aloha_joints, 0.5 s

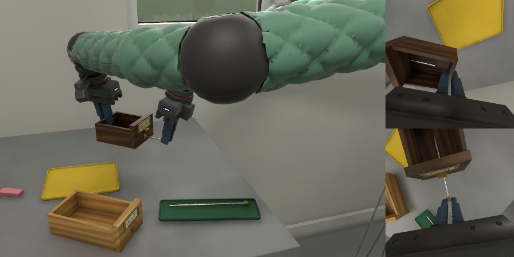R joints 81 -16 -95 74 67 -82 81, 670 455 122, 25 5 -97, 20 -98 0, 11. L joints 81 62 -89 85 99 -74 123, 848 496 143, 6 -25 -97, 98 21 0, 8. Torso joints 768. Camera 143 1114 517, 51 -76 -40, -83 -56 1
[1.417, 1.079, -1.560, 1.480, 1.722, -1.284, 2.139, 0.07, 1.411, -0.275, -1.665, 1.294, 1.166, -1.430, 1.410, 0.10, 0.768]

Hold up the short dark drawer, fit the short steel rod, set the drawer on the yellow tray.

[1.418, 1.078, -1.560, 1.479, 1.724, -1.289, 2.137, 0.00, 1.406, -0.297, -1.651, 1.193, 1.167, -1.410, 1.333, 0.00, 0.768]
